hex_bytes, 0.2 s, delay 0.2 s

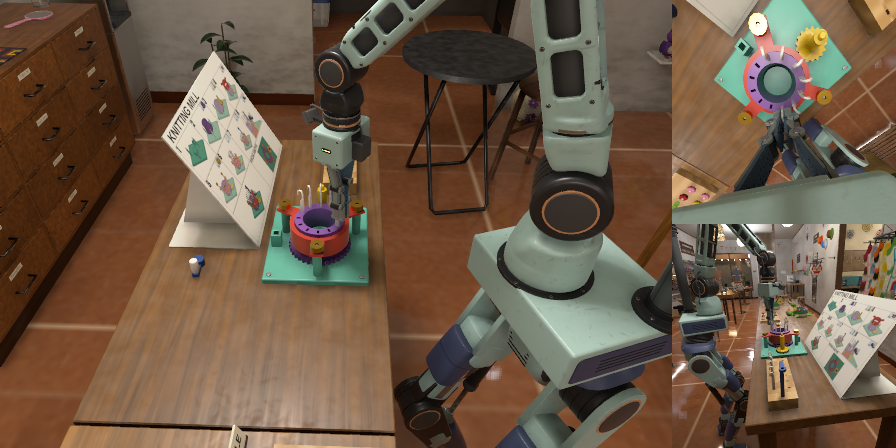R 11 586 768, 0 100 0, 53 0 85, 2. Base. Camera 1573, 0 63 78, 100 0 0

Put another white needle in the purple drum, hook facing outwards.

800800800800800800EF4800800800
